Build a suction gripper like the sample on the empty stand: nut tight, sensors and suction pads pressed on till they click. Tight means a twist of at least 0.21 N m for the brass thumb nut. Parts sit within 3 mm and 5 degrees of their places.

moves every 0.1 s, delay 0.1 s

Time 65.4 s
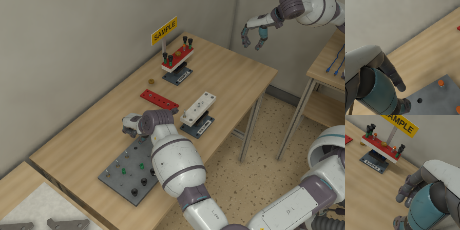C549 R586722555500600500419500559028t521534653i534582655m509582654e704710586 L455756441493600506580509440007t521461653i523422655m509445593e534717324

L474517486
L485514492
L494508497
hold
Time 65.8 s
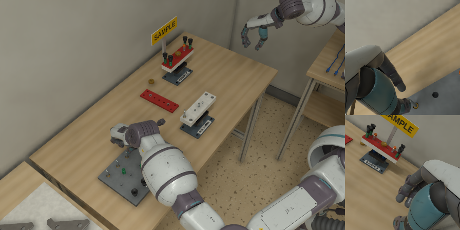C549 R585722555500600500419500559028t521534653i534582655m509582654e704710586 L447762437493600506580509440007t521461653i523422655m509445593e534718324

L500500500
hold
hold
L501510500501499500500
L501518500
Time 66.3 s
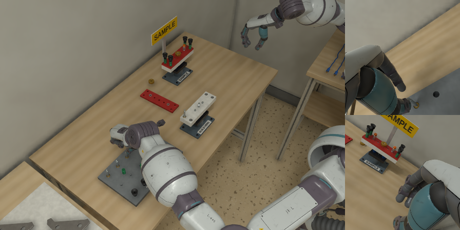C549 R585722555500600500419500559028t521534653i534582655m509582654e704710586 L447763437493600506580510441007t521461653i523422655m509445593e535718323

L500520500
L500516500
L500509500
hold
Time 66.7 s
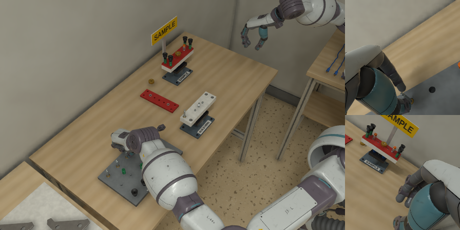C549 R585722555500600500419500559028t521534653i534582655m509582654e704710586 L447770437493600507580510441007t521461653i523422655m509445593e535719323

hold
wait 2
Lt500496500i500502500
Lt500495500i500504500
Lt500495500
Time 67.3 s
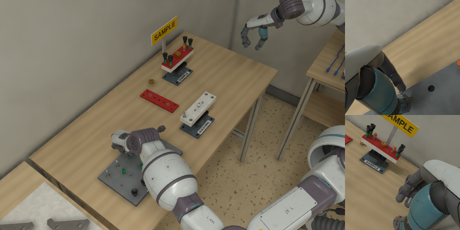C549 R586722555500600500419500559028t521534653i534582655m509582654e704710586 L447770437493600507580510441003t521458653i524424655m509445593e535719323

Lt500495500i500504500
Lt500496500i500504500
Lt500496500i500504500
Lt500500499i500501500
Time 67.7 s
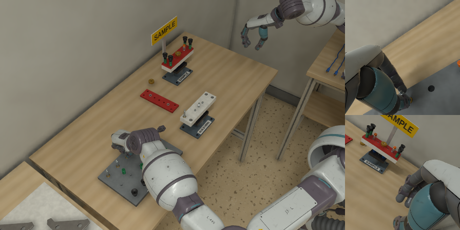C549 R586722555500600500419500559028t521534653i534582655m509582654e704710586 L447770437493600507580510441000t521454654i524428655m509445593e535719323

Lt501497499i501503499
Lt501493498i501506498m500500496
Lt501492498i501507498
Lt501492498i501507498m500500496
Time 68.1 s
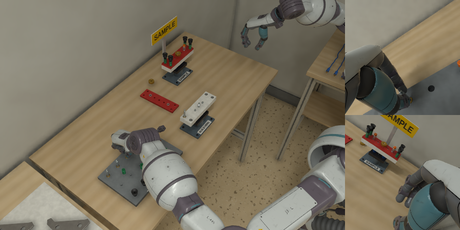C549 R586722555500600500419500559028t521534653i534582655m509582654e704710586 L447770437493600507580510441000t522453653i524429655m509445589e535719323

Lm500500496
Lm500500496
Lm500500496
hold
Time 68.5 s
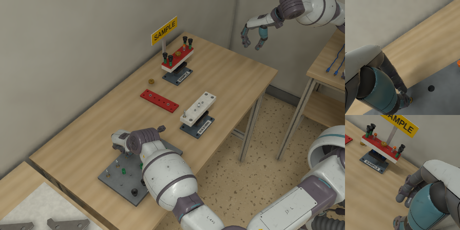C549 R586722555500600500419500559028t521534653i534582655m509582654e704710586 L447770437493600507580510441000t522453653i524429655m509445585e535719323

L500496500m500500496
L500490500
L502481502m500500496
L506472505
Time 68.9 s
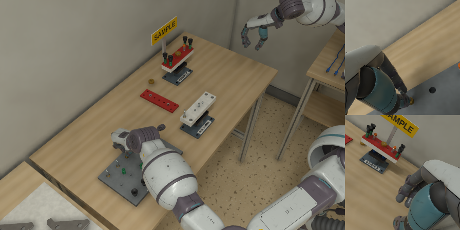C549 R585722555500600500419500559028t521534653i534582655m509582654e704710586 L448766437493600507580510441000t522453653i524429655m509445580e535719323

L516470512500499500500
Re500500499 L529473522500498500500e496497506
L537478529499498500500e493496509
L540482531499498500500e492494512
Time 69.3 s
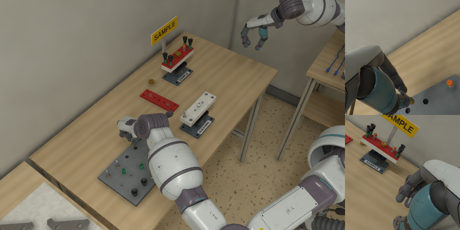C549 R586722555500600500419500559028t521534653i534582655m509582654e704709586 L458755445492599507582510443000t522453653i524429655m509445579e533717325

L540483532500498500500e492493513
L540483531500498499500e490492517
L540483532500497499500e489490520
L540483532e488489523
